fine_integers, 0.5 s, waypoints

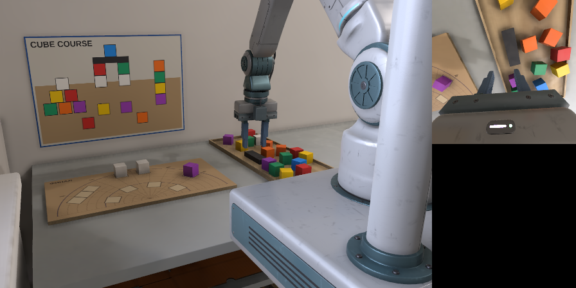R 573 -73 74, 4 -1 -100, -19 -98 0, 44. Base. Camera -318 469 382, 87 -41 -29, -43 -90 -1
57333,-7281,7385,31241,-2941,704,4394,0,0,0

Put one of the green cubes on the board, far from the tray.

54687,-16400,5787,31192,-3762,108,4394,4,-1,-1
